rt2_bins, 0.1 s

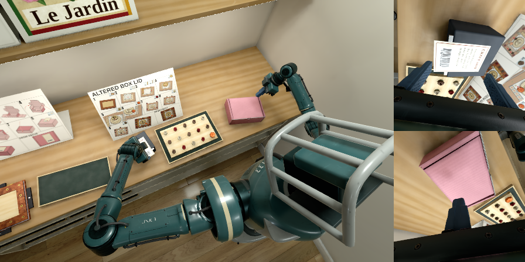R 539 -251 173, 5 35 -93, -92 37 9, 0. L 404 426 122, 34 -15 -93, 90 32 28, 98. Base. Camera 61 338 1063, 36 -19 -91, -28 -96 9

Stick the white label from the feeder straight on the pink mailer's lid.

0 128 128 128 128 128 128 255 128 128 121 129 125 128 27 128 128 128
